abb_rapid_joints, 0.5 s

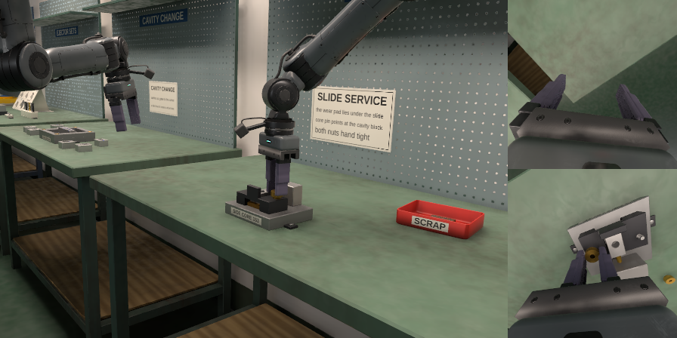R joints 11 68 -72 117 -41 -43 162, 178 -312 80, 0 0 -100, 76 65 0, 26. L joints -4 -5 -7 107 13 -97 87, 426 164 179, 11 -14 -98, -99 -6 -10, 94. Torso joints 649. Base. Camera -834 -458 336, 96 19 -20, 20 -98 2
T_ROB_R: MoveAbsJ [11.2,68.1,-71.7,116.9,-40.7,-43.4,162.4], vmax, fine, tool0;
T_ROB_R: g_MoveTo 25.8;
T_ROB_L: MoveAbsJ [-4.1,-5.1,-7.2,106.9,12.8,-96.6,86.9], vmax, fine, tool0;
T_ROB_L: g_MoveTo 94.0;
Set_torso [649.4];
Set_base [0.0,0.0,0.0];

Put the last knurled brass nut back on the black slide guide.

T_ROB_R: MoveAbsJ [11.3,68.4,-71.4,117.4,-41.3,-43.4,163.3], vmax, fine, tool0;
T_ROB_R: g_MoveTo 35.8;
Set_base [-0.1,0.0,0.0];
